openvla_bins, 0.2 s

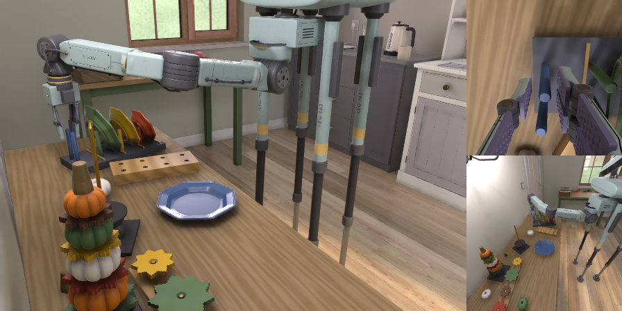R -495 -70 1175, -3 91 40, 70 -27 66, 27. Base. Camera 499, 0 -92 -38

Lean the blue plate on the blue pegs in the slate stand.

128 123 126 128 128 128 58 128 128 128
